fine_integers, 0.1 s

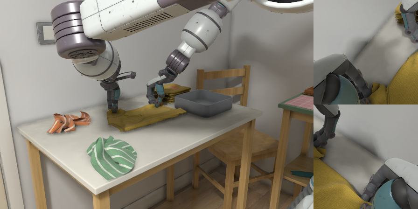R 726 -261 18, 1 0 -100, 99 -14 1, 0, tips 22 53 149, 29 72 152, 6 74 151. L 820 -73 18, 1 0 -100, -79 62 -1, 0, tips 23 -55 148, 30 -73 152, 6 -72 151. Camera -117 753 439, 61 -73 -30, -77 -64 0
72642,-26082,1810,23630,20618,99,0,2234,5257,14853,2920,7206,15204,586,7361,15118,82022,-7251,1827,-13680,28208,-130,0,2262,-5487,14777,3014,-7349,15207,584,-7152,15111

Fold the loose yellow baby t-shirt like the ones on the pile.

72349,-26065,1416,23644,20629,75,0,2335,6105,14609,2919,6308,14878,587,7211,15112,81836,-7016,1443,-13698,28222,-103,0,2360,-6131,14628,2908,-6393,15009,586,-7083,15093
